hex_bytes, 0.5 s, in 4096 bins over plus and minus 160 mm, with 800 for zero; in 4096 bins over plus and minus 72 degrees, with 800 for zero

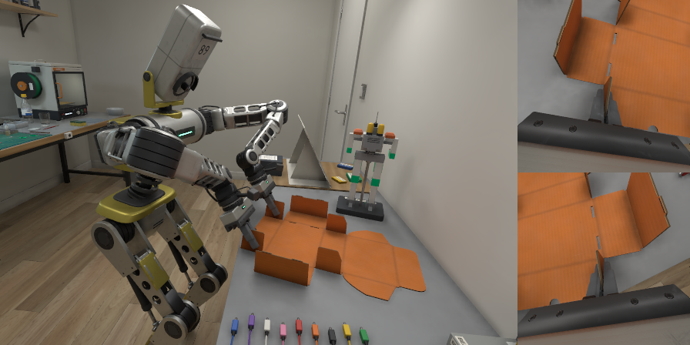R 17 457 718, 53 83 -19, -33 0 -94, 3. L 89 458 926, 53 83 -19, -33 0 -94, 2. Base. Camera 488, 2 33 95, 100 -6 0

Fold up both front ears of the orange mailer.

92080B82A7F440D805FFF9217FE8248144147FBFFF800800800
